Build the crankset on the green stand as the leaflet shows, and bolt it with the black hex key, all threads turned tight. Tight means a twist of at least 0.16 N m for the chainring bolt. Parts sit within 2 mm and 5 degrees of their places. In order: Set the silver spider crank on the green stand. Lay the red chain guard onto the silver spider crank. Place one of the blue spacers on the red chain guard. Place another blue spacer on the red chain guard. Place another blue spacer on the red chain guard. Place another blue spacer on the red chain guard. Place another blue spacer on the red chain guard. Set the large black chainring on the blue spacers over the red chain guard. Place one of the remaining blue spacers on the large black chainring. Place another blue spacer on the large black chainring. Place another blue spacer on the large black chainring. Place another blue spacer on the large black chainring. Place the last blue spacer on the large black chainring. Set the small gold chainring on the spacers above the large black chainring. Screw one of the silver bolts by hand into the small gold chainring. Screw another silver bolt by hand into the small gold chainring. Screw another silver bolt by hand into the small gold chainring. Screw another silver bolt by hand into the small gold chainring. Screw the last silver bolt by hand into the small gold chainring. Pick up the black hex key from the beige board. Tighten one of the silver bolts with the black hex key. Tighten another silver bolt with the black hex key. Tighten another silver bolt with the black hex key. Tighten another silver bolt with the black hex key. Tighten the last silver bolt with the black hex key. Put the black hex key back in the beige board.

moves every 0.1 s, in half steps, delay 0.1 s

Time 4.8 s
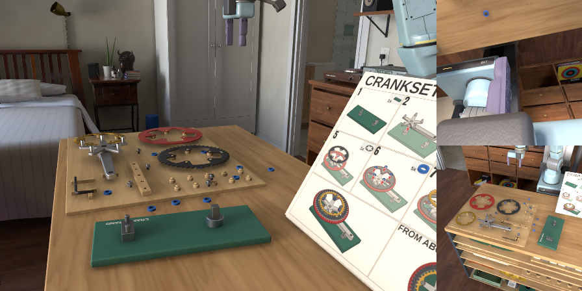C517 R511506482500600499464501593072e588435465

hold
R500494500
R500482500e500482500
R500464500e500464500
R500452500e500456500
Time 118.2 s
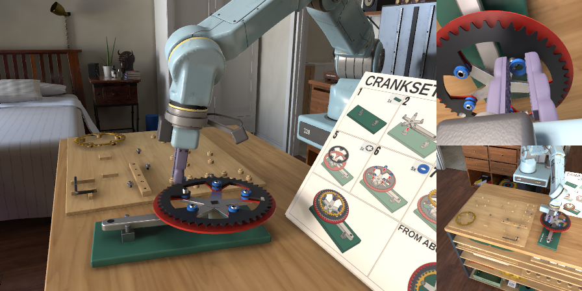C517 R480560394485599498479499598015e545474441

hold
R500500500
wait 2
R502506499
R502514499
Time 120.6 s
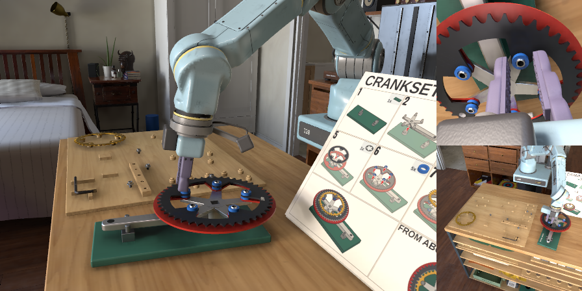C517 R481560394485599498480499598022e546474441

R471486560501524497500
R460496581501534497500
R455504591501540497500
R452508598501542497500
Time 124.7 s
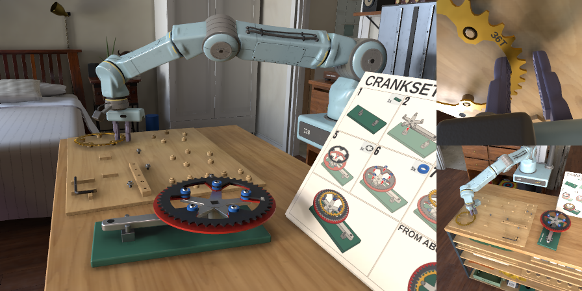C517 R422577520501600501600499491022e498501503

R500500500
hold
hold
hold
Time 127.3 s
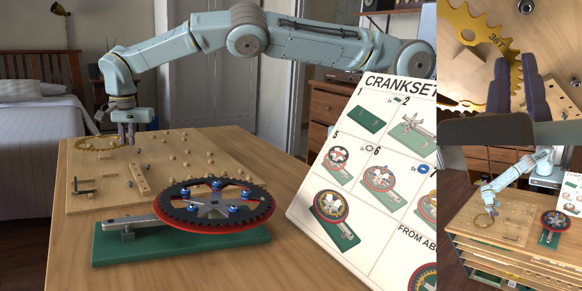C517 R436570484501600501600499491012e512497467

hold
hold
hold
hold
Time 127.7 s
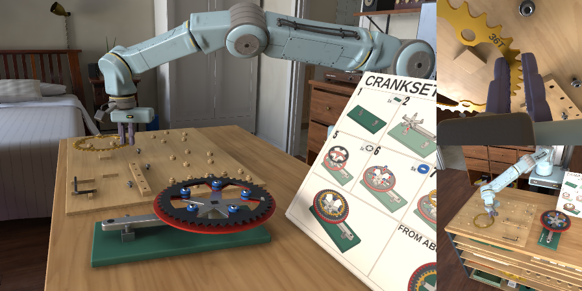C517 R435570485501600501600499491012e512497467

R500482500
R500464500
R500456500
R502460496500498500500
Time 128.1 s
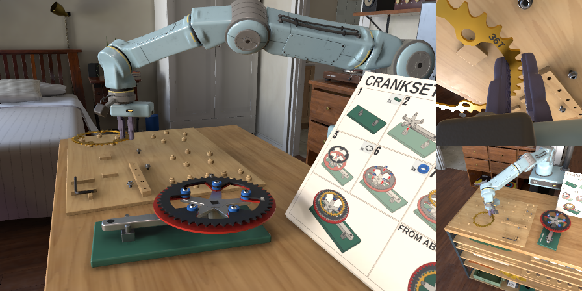C517 R436564485501600501600499491012e513493467

R515466479500484500500
R530474458500468500500
R545484435500452500500
R556492419502440499500
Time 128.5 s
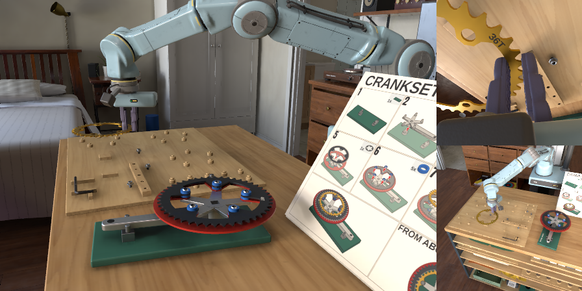C517 R443558474501600501598499519012e517482460

R561498413502434499500
R564500409500430500500
R561500413500432500500
R561500408500432500500
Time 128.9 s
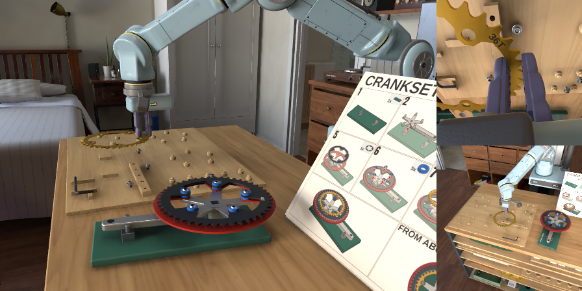C517 R455558457500600501580499560012e527469449

R562500410502434499500
R562500410502432499500
R562500410500432500500
R562502410499432498500
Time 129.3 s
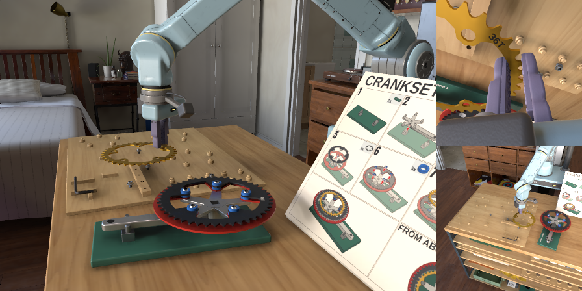C517 R468559438499600502540499591012e535461441

R564500409499432498500
R560500414500436500500
R556502419500440500500
R549502427500446500500
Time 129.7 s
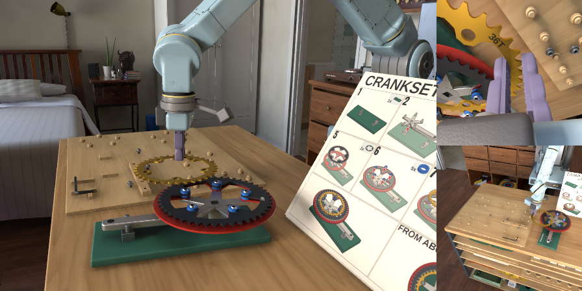C517 R480559419499600501493499600012e542457436

R545506435500452500500
R536510447500462500500
R528516462499470498500
R519518474499480498500
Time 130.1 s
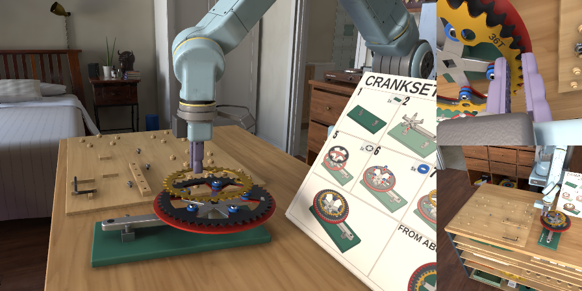C517 R488561407499600501463499593012e545456432

R510512487500490500500
hold
hold
hold
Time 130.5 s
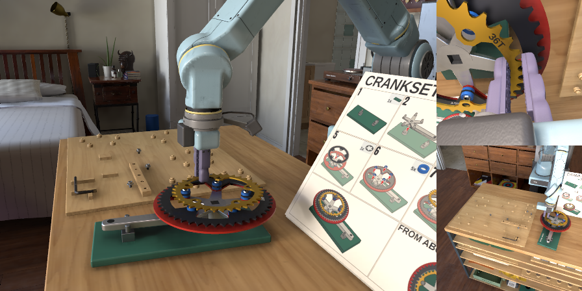C517 R490563405499600501459499591012e545457431

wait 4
R499500503
hold
hold
hold
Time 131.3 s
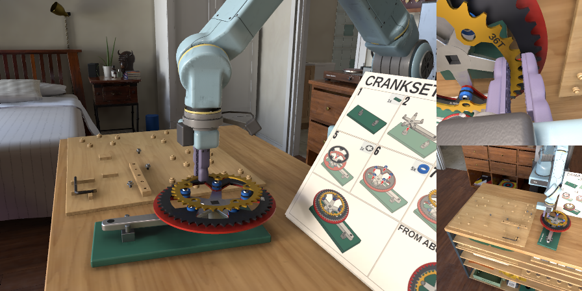C517 R490563406499600501459499591012e545457432

R496502498
R492502495498500501500
R495504496
R499504498
R500506500
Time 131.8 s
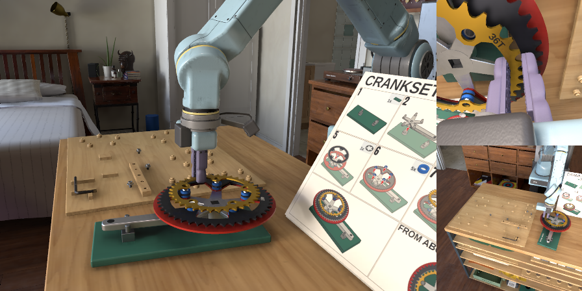C517 R489563405499600500459499591012e544458431

R500506500
hold
hold
hold
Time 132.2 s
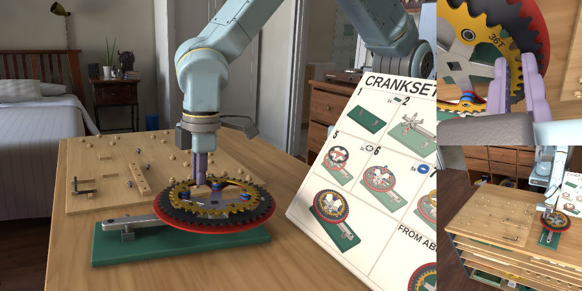C517 R489564405499600500459499591012e544458431

R500500500500500500510
R500500500500500500508
hold
hold
R500498500
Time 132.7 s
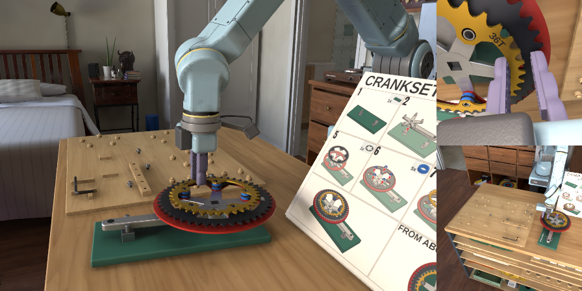C517 R489564405499600500459499591020e544458431

R501494497
R502486496
R501476497
R501476513500498500500
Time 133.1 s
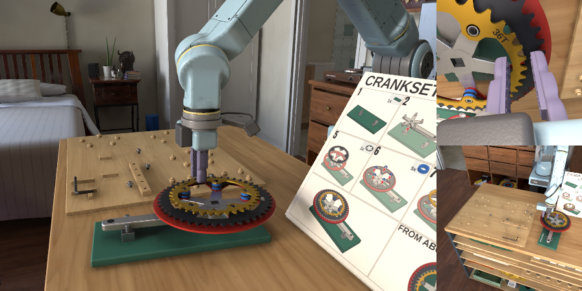C517 R489561404499600500459499591020e545457432

R505484535500492500500e506478517
R507500557500488500500
R508516575500486500500
R510528581499484498500
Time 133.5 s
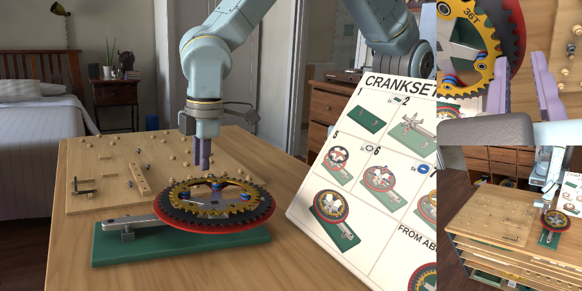C517 R491562418499600500451499587020e545452438

R508530575499484498500
R508530566500486500500
R507530554502490499500
R506530544502492499500
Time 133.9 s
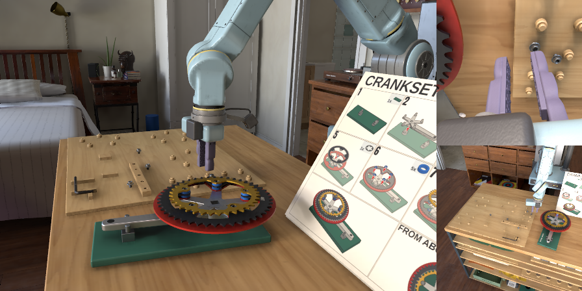C517 R492567430499600500443500582020e540452446

R503528528500494500500
R501522516
R500510507
R501502502
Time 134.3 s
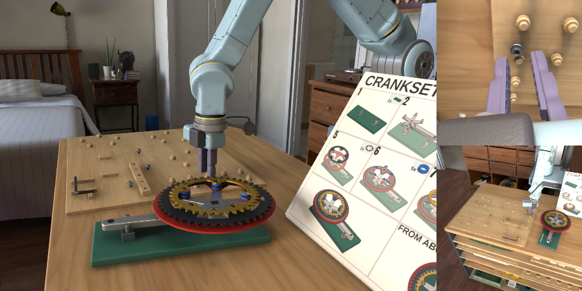C517 R493572434499600500441500581020e538454448

hold
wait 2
R500510500
R501520502
R499522503
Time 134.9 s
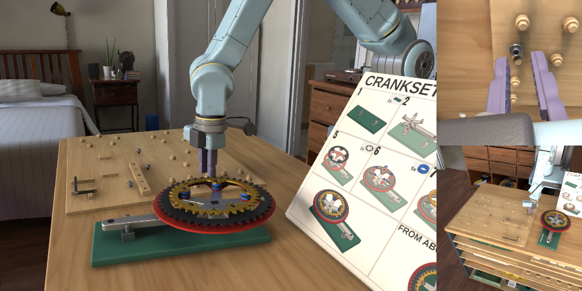C517 R493573434499600500441500581020e537455448

R499516503
R498510501
hold
hold
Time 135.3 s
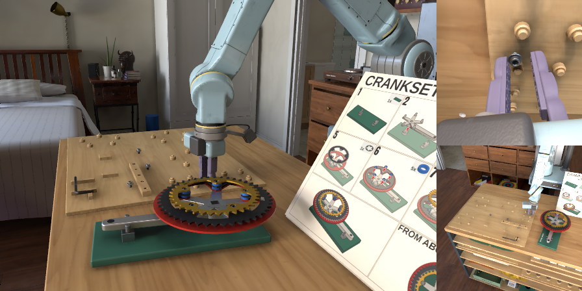C517 R493576435499600500441500581020e535457448

R500500500500500500487
hold
hold
hold
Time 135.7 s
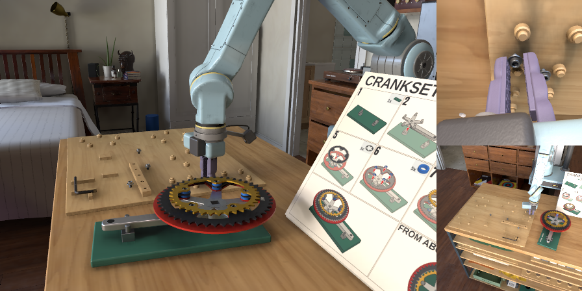C517 R493576435499600500441500581009e535457448

hold
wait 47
R500486500
R500470500
R501452497500494500500
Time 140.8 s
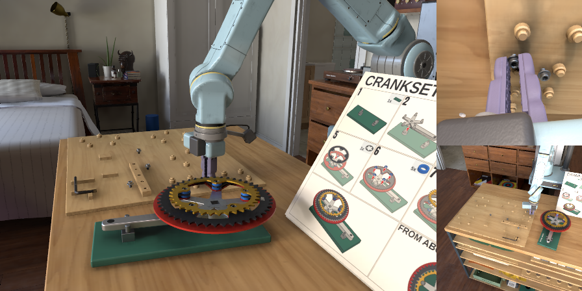C517 R493574435499600500441500581009e537455448

R499442491500482500500
R498438473500456500500
R494442456500428500500
R493462446500412500500
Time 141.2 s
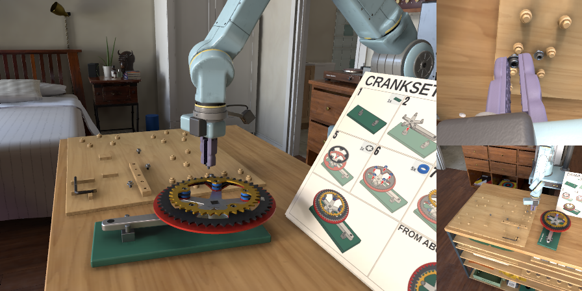C517 R492561429500600499419500558009e541448451

R493482443500404500500
R495492442500402500500
R495496442500404500500
R495496442500402500500
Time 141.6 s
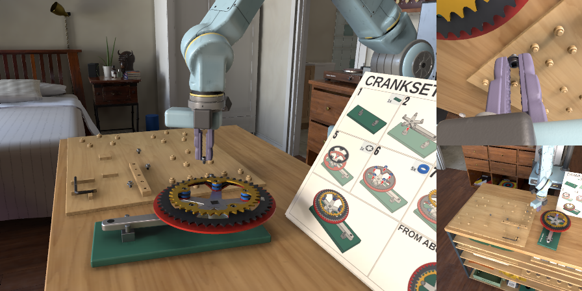C517 R491558419500600499400500499009e538451452

R493496443500402500500
R493496443500402500500
R493496443498402501500
R495496442498402501500
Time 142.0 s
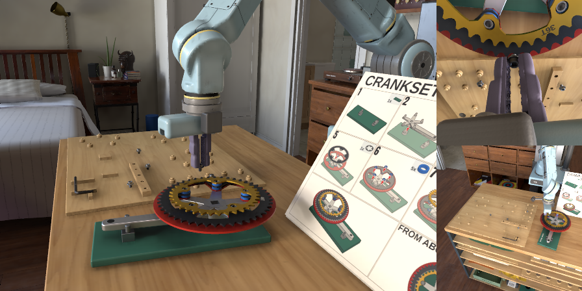C517 R489557406501600500426501432009e534456451

R495496442500402500500
R493496443500404500500
R494496448500408500500
R494498452500414500500
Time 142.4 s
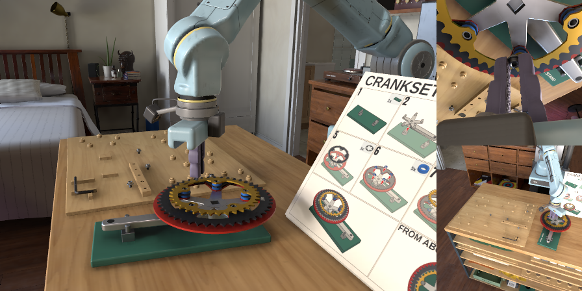C517 R488556394501600500491500400009e530464448

R496500455500422500500
R496502460500432500500
R496504467500444500500
R498510478499460498500e478538502
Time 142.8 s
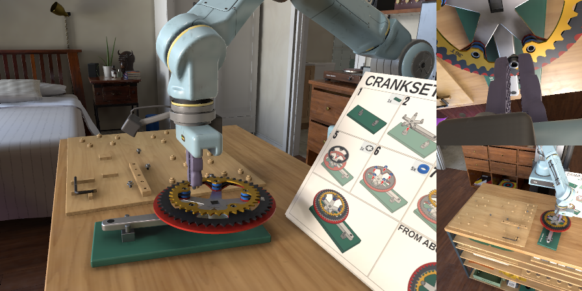C517 R487556385501600500544500410009e528470444

R501514483501474497500e464554525
R496514490500482500500e456564536
Re470546528
R497502499
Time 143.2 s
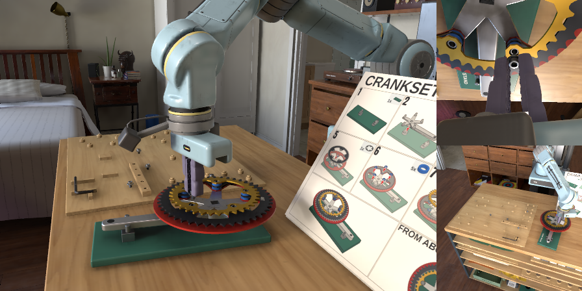C517 R486559381502600501561499421009e521481449

hold
R500500500
hold
hold
hold
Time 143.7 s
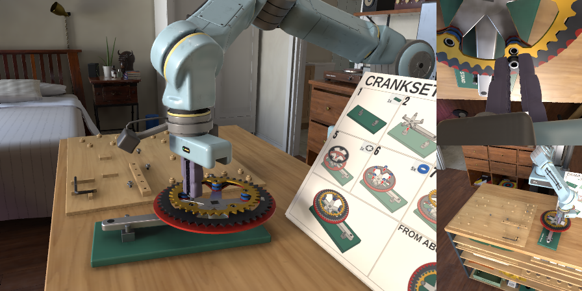C517 R486559381502600501561499421009e521482449

hold
R500506500500498500500
R502512499
R502514499
R500512500
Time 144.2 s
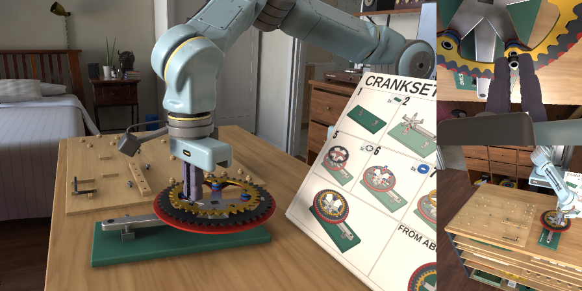C517 R486561381502600501562499421009e521483449

R500508500
hold
R500502500
hold
R500502500500504500500
R500502500500524500500
